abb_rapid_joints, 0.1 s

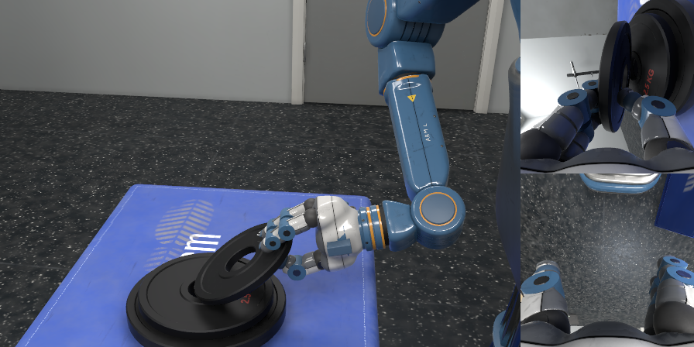R joints -9 50 5 108 -43 35 -39, 447 -55 699, 0 0 -100, 0 100 0, 115, tips 0 -72 116, 15 70 117, -15 70 117. L joints 33 105 -27 114 64 -90 49, 58 463 518, -10 97 -21, 2 -21 -98, 8, tips 0 24 116, 15 -7 118, -16 -7 118. Torso joints 28. Camera -691 357 973, 89 15 -42, 17 -99 -1
T_ROB_R: MoveAbsJ [-9.4,49.9,4.7,107.7,-43.1,35.0,-39.0], vmax, fine, tool0;
T_ROB_R: g_MoveTo 114.6;
T_ROB_R: Set_thumb [0.0,-71.6,115.8];
T_ROB_R: Set_index [15.3,70.4,117.4];
T_ROB_R: Set_middle [-15.3,70.4,117.4];
T_ROB_L: MoveAbsJ [32.6,105.1,-26.7,114.3,64.3,-90.4,49.0], vmax, fine, tool0;
T_ROB_L: g_MoveTo 7.7;
T_ROB_L: Set_thumb [0.0,23.5,116.2];
T_ROB_L: Set_index [15.0,-6.9,118.4];
T_ROB_L: Set_middle [-15.5,-6.7,117.8];
Set_torso [27.7];

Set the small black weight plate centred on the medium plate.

T_ROB_R: MoveAbsJ [-9.4,49.9,4.6,107.7,-43.1,35.0,-39.0], vmax, fine, tool0;
T_ROB_L: MoveAbsJ [32.7,105.5,-26.3,113.8,61.7,-88.1,48.5], vmax, fine, tool0;
T_ROB_L: g_MoveTo 0.0;
T_ROB_L: Set_thumb [0.0,7.1,107.9];
T_ROB_L: Set_index [15.3,6.0,109.9];
T_ROB_L: Set_middle [-15.9,8.5,106.8];
